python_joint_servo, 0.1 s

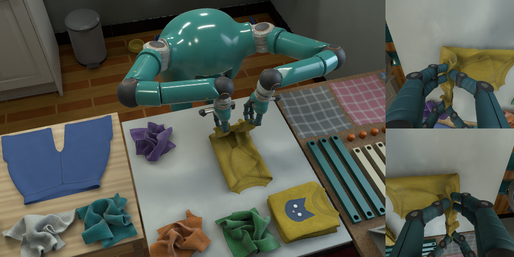R joints 136 61 -78 111 117 -88 -99, 431 -61 910, -9 10 -99, -100 0 9, 0, tips 0 -7 142, 12 9 144, -12 10 145. L joints 132 60 -73 109 -65 90 81, 435 56 909, -10 -10 -99, 100 -1 -9, 0, tips 0 7 141, 12 -10 145, -12 -10 145. Torso joints 305. Base. Camera 1209 -432 1993, -58 19 -79, 29 96 2
right.servo_j([2.366, 1.067, -1.353, 1.931, 2.042, -1.530, -1.736])
right.gripper.move(0.000)
right.move_thumb(0.000, -0.007, 0.142)
right.move_index(0.012, 0.009, 0.144)
right.move_middle(-0.012, 0.010, 0.145)
left.servo_j([2.306, 1.040, -1.276, 1.908, -1.131, 1.576, 1.408])
left.gripper.move(0.000)
left.move_thumb(0.000, 0.007, 0.141)
left.move_index(0.012, -0.010, 0.145)
left.move_middle(-0.012, -0.010, 0.145)
torso.move(0.305)
base.move(0.000, 0.000, 0.000)

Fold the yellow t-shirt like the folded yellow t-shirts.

right.servo_j([2.365, 1.066, -1.353, 1.929, 2.042, -1.530, -1.737])
right.move_thumb(0.000, 0.013, 0.130)
right.move_index(0.012, -0.008, 0.136)
right.move_middle(-0.012, -0.008, 0.137)
left.servo_j([2.305, 1.039, -1.277, 1.907, -1.132, 1.576, 1.407])
left.move_thumb(0.000, -0.013, 0.129)
left.move_index(0.012, 0.008, 0.136)
left.move_middle(-0.012, 0.009, 0.136)
base.move(0.009, 0.000, 0.000)
